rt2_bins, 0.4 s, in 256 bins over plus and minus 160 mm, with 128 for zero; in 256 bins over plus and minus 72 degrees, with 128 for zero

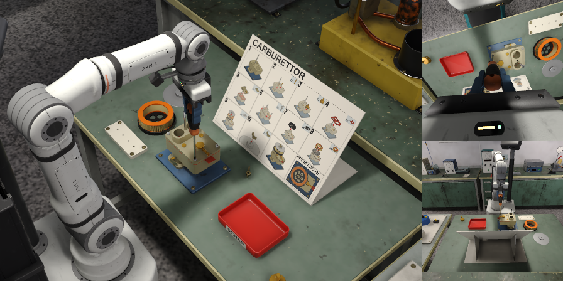R 379 38 279, -1 0 -100, 10 99 0, 31. Base. Camera -184 -829 1292, 40 55 -73, 81 -58 0

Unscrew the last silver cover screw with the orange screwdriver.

0 128 128 133 128 128 116 255 128 128 128
